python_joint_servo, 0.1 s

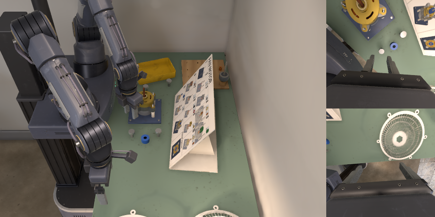R joints 21 1 -37 101 -11 62 -53, 231 -542 256, 0 0 -100, 0 -100 0, 110. L joints -69 53 -14 102 2 43 105, 267 -153 139, 0 -1 -100, 73 -68 1, 36. Torso joints 581. Base. Camera 402 -1026 1086, 0 69 -73, 100 0 0
right.servo_j([0.361, 0.021, -0.642, 1.762, -0.199, 1.075, -0.932])
right.gripper.move(0.110)
left.servo_j([-1.212, 0.927, -0.237, 1.778, 0.026, 0.747, 1.836])
left.gripper.move(0.036)
torso.move(0.581)
base.move(0.000, 0.000, 0.000)

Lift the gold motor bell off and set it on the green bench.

left.servo_j([-1.120, 0.812, -0.183, 1.836, -0.084, 0.798, 1.555])
left.gripper.move(0.076)
